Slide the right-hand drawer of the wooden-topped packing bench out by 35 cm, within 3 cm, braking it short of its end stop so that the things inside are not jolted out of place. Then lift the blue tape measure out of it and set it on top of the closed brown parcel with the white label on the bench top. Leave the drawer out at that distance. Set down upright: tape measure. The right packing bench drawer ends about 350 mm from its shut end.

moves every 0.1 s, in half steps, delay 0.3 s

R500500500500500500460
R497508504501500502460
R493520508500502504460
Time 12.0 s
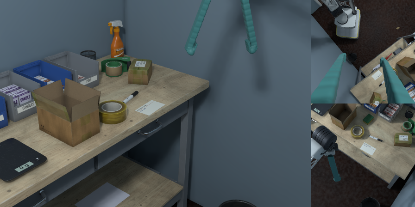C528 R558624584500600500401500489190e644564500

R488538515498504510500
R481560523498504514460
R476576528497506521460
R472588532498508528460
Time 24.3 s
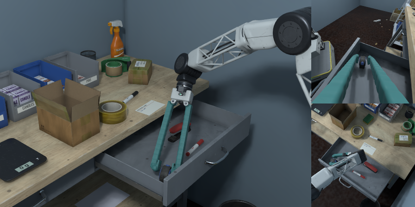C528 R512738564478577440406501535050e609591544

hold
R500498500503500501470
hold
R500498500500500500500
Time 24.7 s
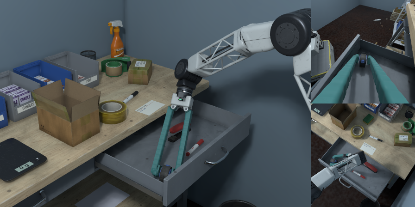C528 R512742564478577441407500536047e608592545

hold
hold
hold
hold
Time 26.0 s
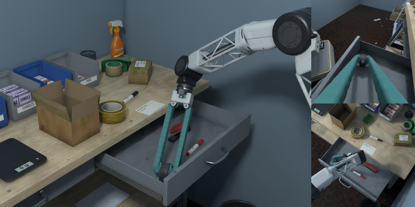C528 R512737564478578441407500536031e609591544

R495390530
R495394539
R492400551496506502500
R491404561496514502500
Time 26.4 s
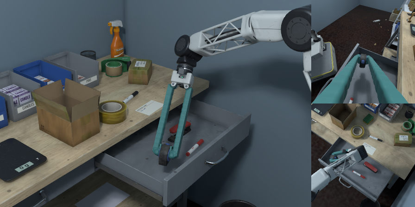C528 R512716567478579442407500536031e614586539

R487414572498524501500
R485424580498530501500
R484434591499534503500
R483446599499536503500
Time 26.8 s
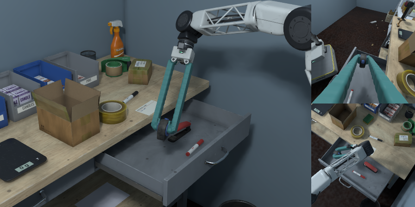C528 R510695579474578443409500542031e616586541

R482456601501540502500
R480466602501540502500
R483474603501540502500
R482482601501542502500
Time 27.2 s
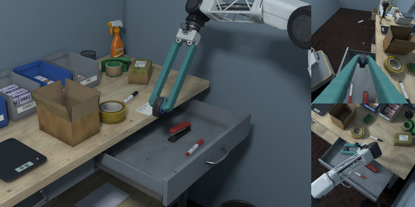C528 R506682598461578450422501562031e621587545

R484486600503542501500
R482490597504542503500
R482492597503542501500
R484492596503542501500
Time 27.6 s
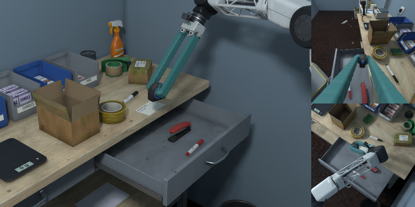C528 R502678619449578463442502582031e624588550

R484492596504542500500
R483492594504542500500
R484492596503542501500
R484494596503542501500
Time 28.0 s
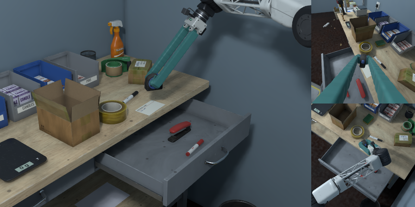C528 R498676640441578478468502595031e627588552

R485492598503542501500
R483490599504542500500
R483492603504542500500
R482494606505542502500
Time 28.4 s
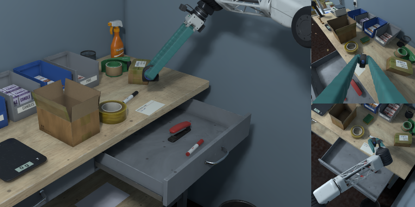C528 R495675660437578496496502600031e627589553

R481494608505540502500
R480490611504540503500
R479492614503538501500
R480492616504536500500
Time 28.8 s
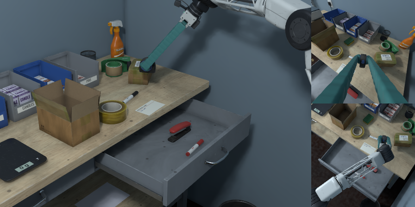C528 R491674682439578514525501597031e623592556

R478496615505532502500
R479504612505528502500
R481520599504516503500
R483534581
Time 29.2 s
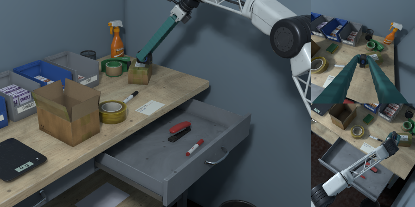C528 R488672705446579529548501588031e615602566

R488538551505502504500
R494530523
R501514506
hold
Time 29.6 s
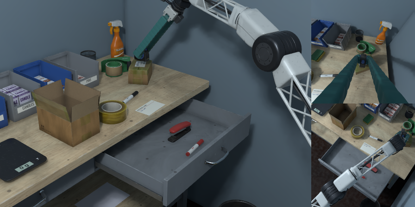C528 R484679725449579534556501583031e605622582

hold
hold
hold
R502500499
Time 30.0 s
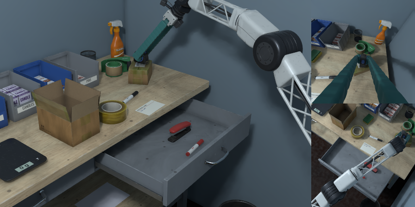C528 R484681726448578536557500582031e606620580

R502506499
R502508499
R500510500
R502508499
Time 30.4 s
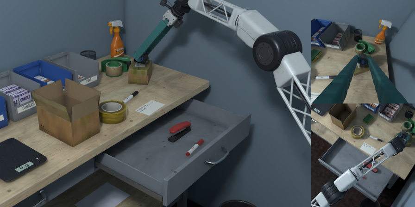C528 R484682726448578536557500582031e606620580

R502510499
R502498499
hold
hold
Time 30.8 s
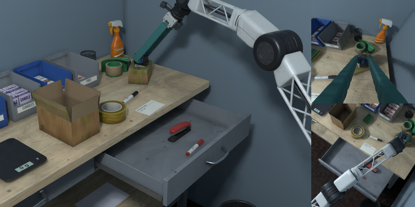C528 R484683726448578536557500582031e606619580

hold
hold
hold
R500498500500500500529
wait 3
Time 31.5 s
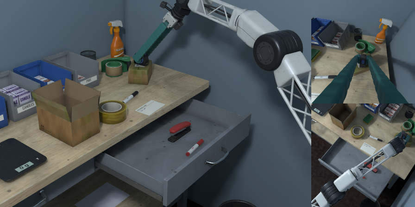C528 R484683726448578536557500582031e606620580

hold
hold
hold
hold
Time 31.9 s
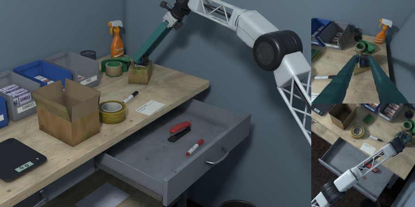C528 R484683726448578536557500582052e606620580

hold
R504494495
R512484492
R523466484
R533450476
R545436466
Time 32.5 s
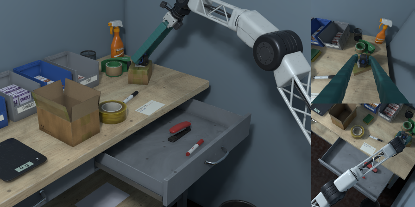C528 R484683726448578536557500582060e606619580

R554434457
R559436445
R562442437
R559450439
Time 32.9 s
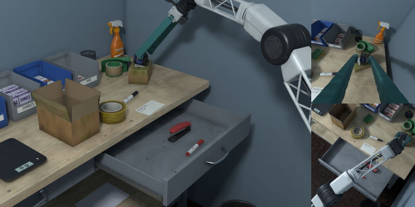C528 R490674721448577536557500582060e612611574

R552456444
R541468457
R529476469
R517488485
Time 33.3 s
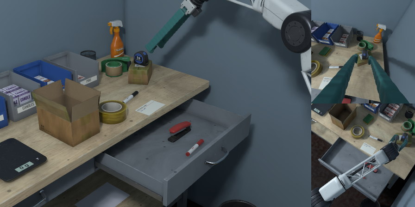C528 R503662709447577537557500582060e623595560

R506496495
hold
hold
hold
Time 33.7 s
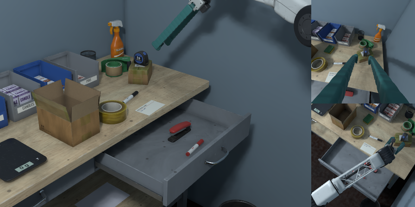C528 R509656702448577537557500582060e628588553

hold
hold
hold
hold
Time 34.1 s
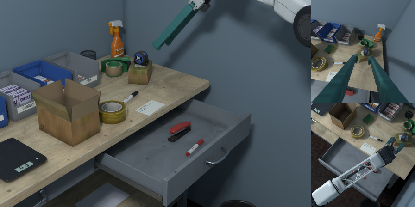C528 R509656702448578536557500582060e628589553

hold
hold
hold
hold
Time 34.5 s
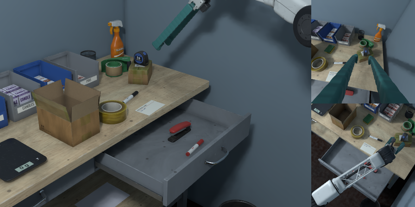C528 R509656702448578536557500582060e628589553

hold
hold
hold
hold
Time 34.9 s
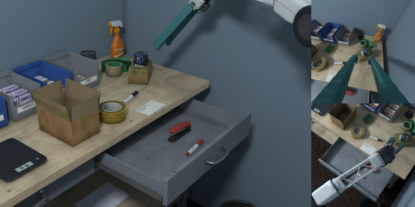C528 R509656702448578536557500582060e628589553

done
